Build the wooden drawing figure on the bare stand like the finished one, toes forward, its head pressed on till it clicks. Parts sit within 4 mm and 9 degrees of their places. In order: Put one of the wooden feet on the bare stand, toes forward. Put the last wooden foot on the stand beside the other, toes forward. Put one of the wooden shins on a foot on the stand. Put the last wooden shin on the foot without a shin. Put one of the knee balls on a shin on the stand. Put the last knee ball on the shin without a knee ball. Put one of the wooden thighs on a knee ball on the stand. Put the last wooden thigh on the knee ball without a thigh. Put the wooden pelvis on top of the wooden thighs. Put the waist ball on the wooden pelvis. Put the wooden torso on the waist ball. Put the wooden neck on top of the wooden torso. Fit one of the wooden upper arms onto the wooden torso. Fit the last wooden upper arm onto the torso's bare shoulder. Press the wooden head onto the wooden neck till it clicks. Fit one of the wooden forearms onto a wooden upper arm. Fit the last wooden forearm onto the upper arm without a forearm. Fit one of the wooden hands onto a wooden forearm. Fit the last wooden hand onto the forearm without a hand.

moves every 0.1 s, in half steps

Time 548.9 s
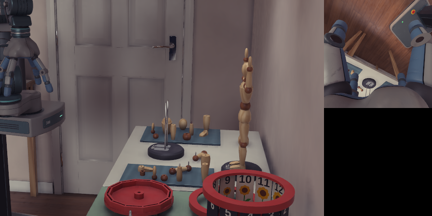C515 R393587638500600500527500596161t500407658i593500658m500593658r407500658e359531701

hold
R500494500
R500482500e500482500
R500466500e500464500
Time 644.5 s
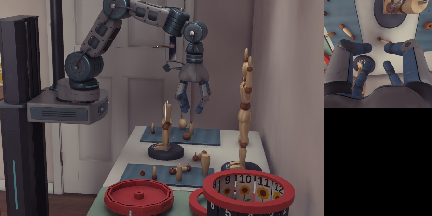C515 R534611659499600501582500557044t500469658i531500657m500531658r469500657e470526683

R533558409
R529562410
R525564412
R520566415
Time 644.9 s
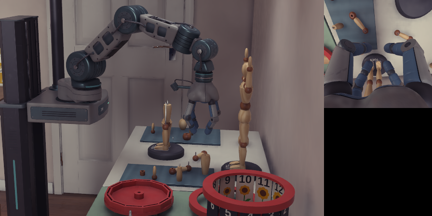C515 R541623640499600501582500557044t500469658i531500657m500531658r469500657e480537673

R517564422
R510554441
R506538466
R503518485
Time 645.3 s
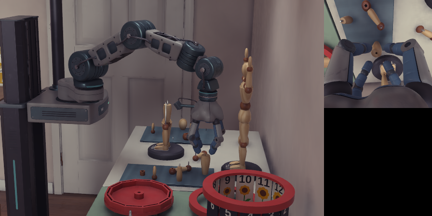C515 R543635628500600501582500557044t500469658i532500657m500531658r469500657e486548666

hold
hold
hold
R498510500
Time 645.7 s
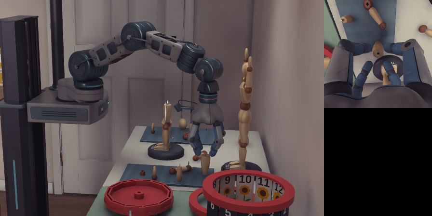C515 R543635627500600500582500557044t500469658i532500657m500531658r469500657e486549666

R498522500e499514494
R500528500
R500524500
R500516502
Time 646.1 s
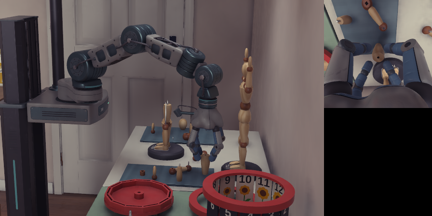C515 R543640627500600500582500557044t500469658i532500657m500531658r469500657e486551665

hold
hold
hold
Rt500506500i496500500m500495500r504500500
hold
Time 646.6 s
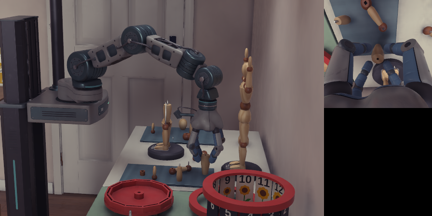C515 R543641627500600500582500557043t500469658i531500657m500531658r469500657e486552665

Rt500506500i496500500m500495500r504500500
Rt500506500i496500500m500495500r504500500
Rt500506500i496500500m500495500r504500500
Rt500506500i496500500m500495500r504500500
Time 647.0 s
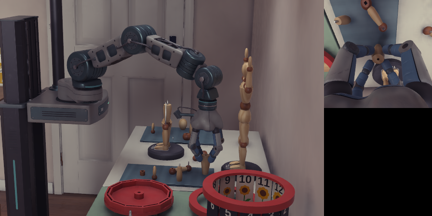C515 R543641627500600500582500557029t500477658i526500657m500525658r474500657e486552665

Rt500501499i496500500m500500499r504500500
Rt500500499i496500500m500500499r504500500
Ri496500500r504500500
Rt500502499i499500499m500497499r501500499
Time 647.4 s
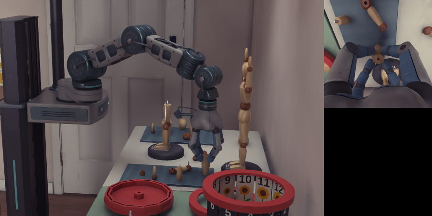C515 R543641627500600500582500557029t500478658i523500658m500525658r477500658e486551665

Rt500506498i495500497m500492497r506500497
Rt500508497i490500495m500488495r510500495
Rt500508497i488500495m500487495r512500495
Rm500487495
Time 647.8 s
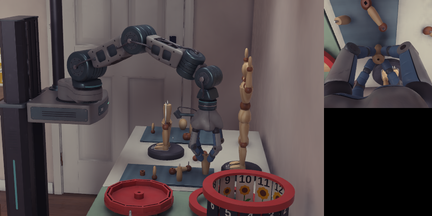C515 R543641627500600500582500557025t500480657i522500657m500524657r478500657e486552665

Rt500507497
hold
hold
R500486500
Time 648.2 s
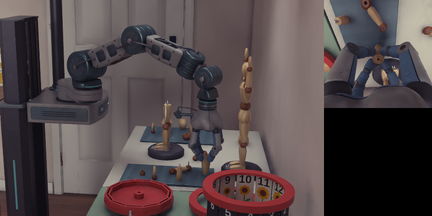C515 R543641627500600500582500557024t500480657i521500657m500523657r478500657e486551665

R498468500
R492442510
R481422520
R471412533
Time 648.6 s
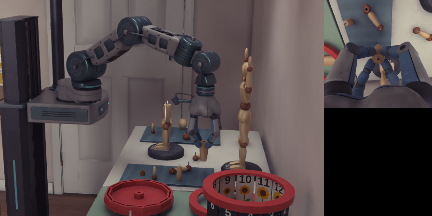C515 R540628630501600499582500557024t500480657i521500657m500523657r478500657e483544667

R461416543
R454422553
R451426557
R450430562
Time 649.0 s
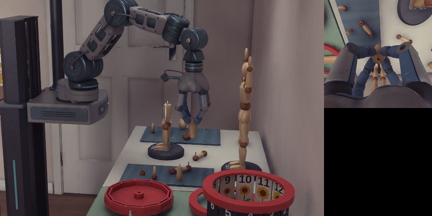C515 R531611641501600499582500557024t500480657i521500657m500523657r478500657e471530675

R448434564
R447438566
R447440570
R448446574
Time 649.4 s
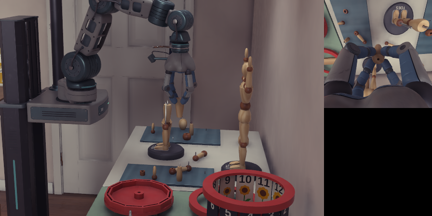C515 R520598655501600499582500557024t500480657i521500657m500523657r478500657e456520684

R449450578e433476532
R453458579
R460468574
R475486557
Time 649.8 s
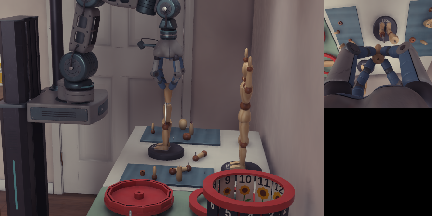C515 R510590671501600499582500557024t500480657i521500657m500523657r478500657e442515691

R488500537
R495504515
R499502504
hold
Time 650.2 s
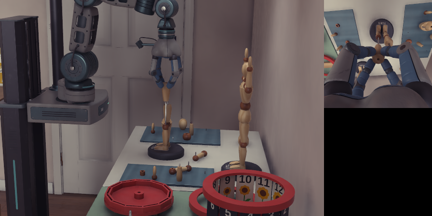C515 R509591674500600500582500557024t500480657i521500657m500523657r478500657e440515692

hold
R500502502
R500506502i491500496m500487494r510500496
R500512502
R500518500
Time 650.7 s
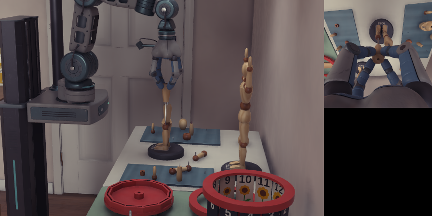C515 R509592675500600500582500557024t500480657i521500657m500523657r478500657e440515692

R500532500
R500550500
R500570500
R500580500
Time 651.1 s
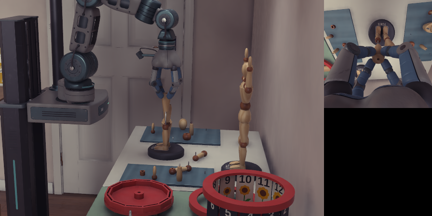C515 R509602674500600500582500557024t500480657i521500657m500523657r479500657e443515691

R500568500
R500544500
R500520500
hold
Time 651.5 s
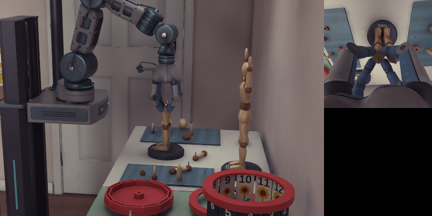C515 R510613674500600500582500557022t500480657i521500656m500522657r479500657e447516690

hold
R500500500
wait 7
Rt500507497i492499497m500489495r508499496
Rt500504499i496500499m500495498r504500499
Rt500499500i501500500m500501500r499500500
Rt500497500i502500500m500502500r498500500
Rt500495500i504500500m500504500r496500500
Ri504500500m500504500r496500500
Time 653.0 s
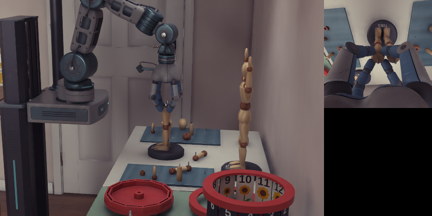C515 R510613674500600500582500557028t500478657i523500657m500524657r477500657e446516690

Rt500496500m500503500
Rt500497500
Ri502500500r498500500
hold
Rt500499500
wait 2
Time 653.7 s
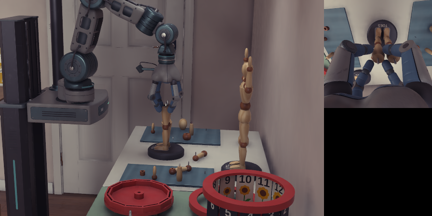C515 R510613674500600500582500557036t500473657i527500657m500527657r473500657e446516690

R500484500
R502466502
R516450507
R533442516
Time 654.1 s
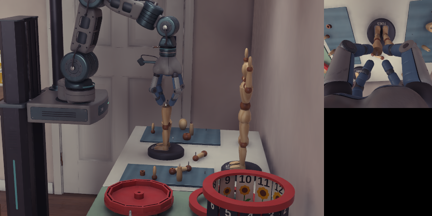C515 R512605675501600500582500557036t500472657i527500657m500527657r473500657e445516691

R562446528500504502500
R582460538500510502500t500504500i497500500m500497500r504500500
R597476546500518500500
R602490549500522500500t500504500r504500500
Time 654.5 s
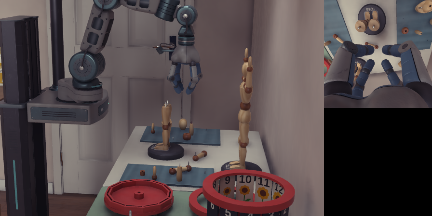C515 R529597684500600500587500549030t500476657i525500657m500525657r476500657e457517694

R602500549500524500500t500504500i497500500m500497500r504500500
R602506549500524498500i497500500m500497500
R600512549500524498500t500506498i491500497m500491497r510500496
R600516549500522498500t500501500i498500500m500498500r501500500
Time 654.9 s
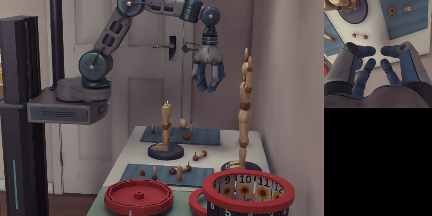C515 R551598694499600500594501533020t500481656i520500656m500520656r481500656e477523699

R600522548500522498500t500506497i491500496m500491496r510500496
R600526548500524498500t500498501i503500502m500503502r497500502
R598530548498524498500i502500502r497500502
R595534546498524498500t500496502
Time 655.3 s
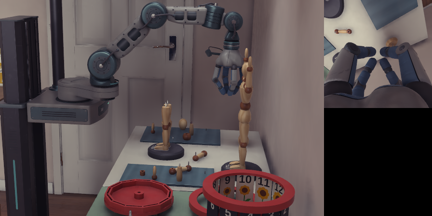C515 R572604704499600500599501516021t500480657i520500657m500520657r481500657e498534707

R591540545500522498500m500502501
R584544540500520498500
R560544528500516498500r499500500
R533536516
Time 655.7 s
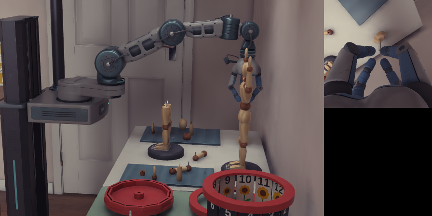C515 R587613712499600500600501503023t500479657i521500658m500521657r479500658e515550716

R511518502
hold
R502500500
hold
R500500500500502500500
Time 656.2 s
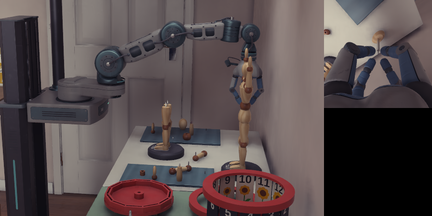C515 R588614712500600500600500503023t500479657i521500658m500521657r479500657e516552716

hold
hold
R500514500
R500532500
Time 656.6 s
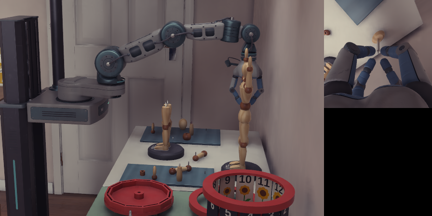C515 R588615712500600500600500502023t500479657i521500658m500521657r479500657e516552716

R500558500e498514490
R500576500e500522488
R500586498
R500584500
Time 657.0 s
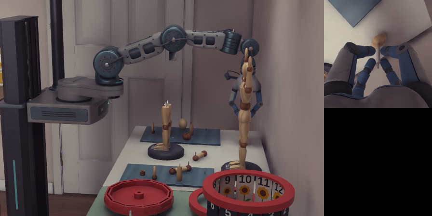C515 R588630711499600500600501502023t500479657i521500658m500521657r479500657e516556714

R500566502
R500544500
R500520498
R500506500
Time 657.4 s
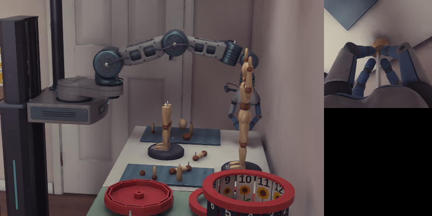C515 R587641712499600500600501502023t500479657i521500658m500521657r479500657e517560714

hold
hold
Rt500505500i495500500m500496500r505500500
hold
Ri495500500m500496500r505500500
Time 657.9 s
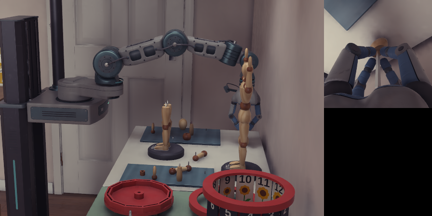C515 R588641712500600500600500502018t500482657i518500658m500519657r482500658e517560714

Rt500505500i495500500m500496500r505500500
Rt500505500i495500500m500496500r505500500
Rt500505500i495500500m500496500r505500500
Rt500505500i494500500m500495500r505500500
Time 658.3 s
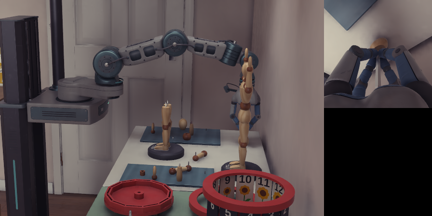C515 R588641712500600500600500502008t500487657i513500658m500514657r487500658e517560714

Rt500505500i494500500m500495500r505500500
Rt500505500i494500500m500495500r506500500
Rt500501500i497500499m500499500r502500499
Rt500504498i493500496m500494497r507500496
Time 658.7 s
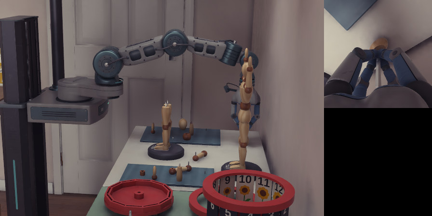C515 R588640712500600500600500502003t500490659i511500660m500512659r489500659e517560714

Rt500507495i488500492m500489493r511500492
Rt500509494i485500491m500487492r515500491
Rt500508495r514500492
Rr513500493
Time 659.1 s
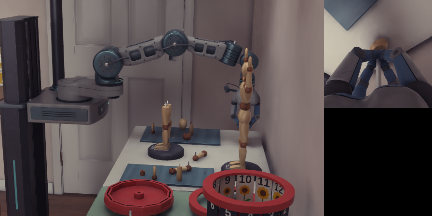C515 R588641712500600500600500502001t500491657i510500658m500511657r490500658e517560714

hold
hold
R497486496
R491468494
R474446480
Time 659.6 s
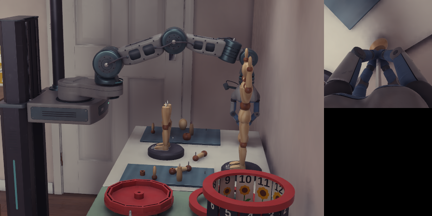C515 R586636711500600500600500502001t500491657i510500658m500511657r490500658e516558714

R456430469500504500500
R442424461500506500500
R436424460500506500500
R432428459500508502500
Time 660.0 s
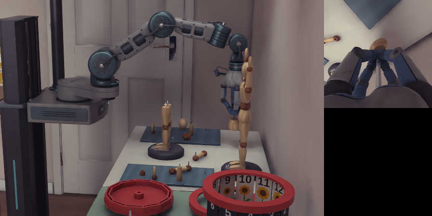C515 R574621703501600499600499498001t500491657i510500658m500511657r490500658e505542708

R430428458500508502500
R428432458500508502500
R424434459500508502500e425454468
R422436459500506502500
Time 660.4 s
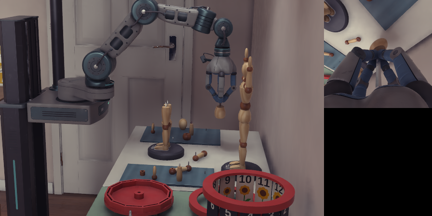C515 R558607694500600499600500492001t500491657i510500658m500511657r490500658e490530702

R420438459500506502500
R418440464500508502500
R417444464500508502500
R412446463502508502500
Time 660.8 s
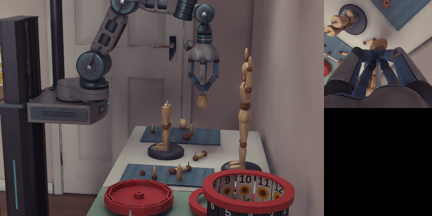C515 R541594686501600499599499487001t500491657i510500658m500511657r490500658e472521697

R409452465502506502500
R405458470500506502500
R404466474
R407480482500502502500
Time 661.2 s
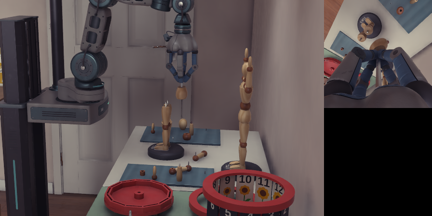C515 R521586680501600500599499483001t500491657i510500658m500511657r490500658e453516695

R416494486500502502500
R442508494
R469516499
R490514502
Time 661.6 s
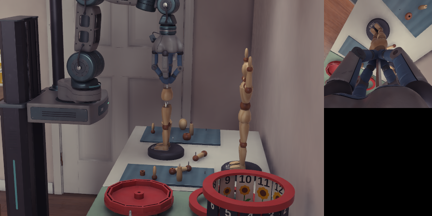C515 R510588679500600500598500483001t500491657i510500658m500511657r490500658e441514696

hold
hold
hold
hold
R500502502
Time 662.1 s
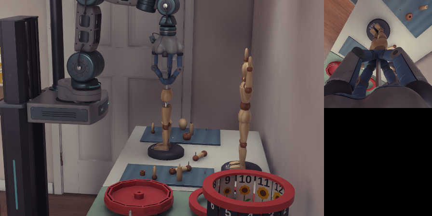C515 R510589679500600500598500483001t500491657i510500658m500511657r490500658e441514696

R500506502500502500500
R500508502
R500510500
R500510500
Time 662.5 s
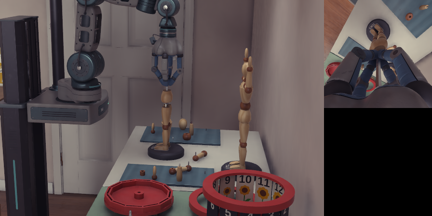C515 R510590679500600500598500482001t500491657i510500658m500511657r490500658e441514696

R500510500
R500510500
R500512500
R500512500
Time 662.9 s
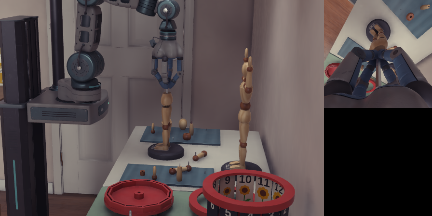C515 R510593679500600500598500482001t500491657i510500658m500511657r490500658e442514695

R500510500
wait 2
Rt500507496m500489494
R500500500t500503498i493500496m500495497r506500497
Rt500499500i501500500m500501500r499500500
Rt500498500i503500500m500502500r497500500
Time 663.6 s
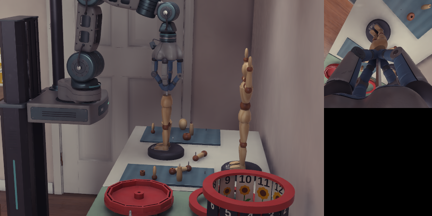C515 R510594679500600500598500482004t500490657i511500658m500512657r489500658e442514695

Rt500496500i504500500m500504500r496500500
Rt500489499i512500499m500511499r490500499
Rt500490500i510500499m500510500
Ri507500499m500506500
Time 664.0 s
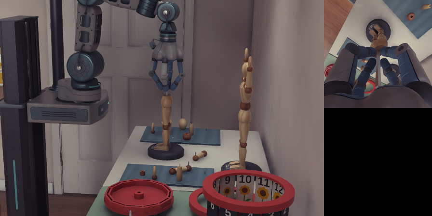C515 R510594679500600500598500482023t500480657i520500657m500521657r480500657e442514695

Ri502500500r497500500
hold
hold
R500484500
R500464500
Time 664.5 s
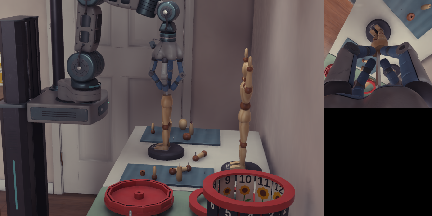C515 R510593679500600500598500482024t500479657i521500658m500522657r478500657e442514695

R500434500
R500410500
R504400501
R509404505
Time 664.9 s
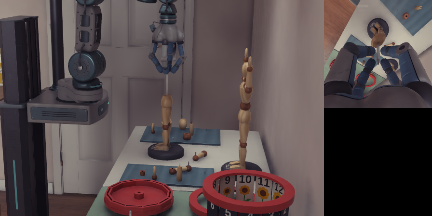C515 R511576679500600500598500482024t500479657i521500658m500522657r478500657e441514697

R520428511500498500500
R530458519500496500500
R538496532500494502500
R544526545500494502500t500493500i507500500m500506500r494500500e537504502
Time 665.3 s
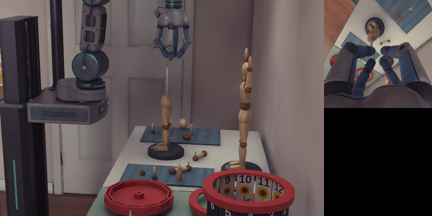C515 R516566683500600500599500484024t500479657i521500658m500522657r478500657e447514698

R545552557500492500500t500488500i512500500m500512500r488500500e531502513
R541570560500492498500e526500520
R535584561500492500500m500507500
R526590558500492500500r497500500
